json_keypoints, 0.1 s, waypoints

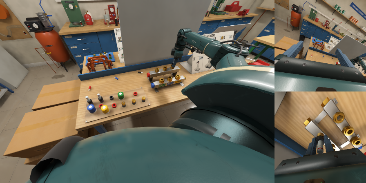R 438 -636 113, 1 -1 -100, -66 75 -1, 26. L 406 193 510, 88 -42 -23, -36 -90 25, 110. Base. Head -35 50. Camera 93 -46 519, 53 -37 -76, -58 -82 0
{"right": {"points": [437.3, -635.2, 233.4, 453.2, -653.2, 113.6, 423.2, -618.7, 113.2]}, "left": {"points": [300.8, 242.9, 537.5, 382.8, 134.4, 526.1, 429.6, 251.1, 493.0]}, "base": [0.0, 0.0, 0.000], "head": [-0.614, 0.864]}

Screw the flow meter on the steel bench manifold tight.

{"right": {"points": [438.0, -632.7, 234.5, 445.5, -650.6, 114.6, 433.1, -615.2, 114.5]}, "left": {"points": [300.3, 243.9, 537.1, 382.3, 135.4, 525.7, 429.0, 252.1, 492.6]}, "base": [-0.5, -0.1, 0.000], "head": [-0.611, 0.863]}
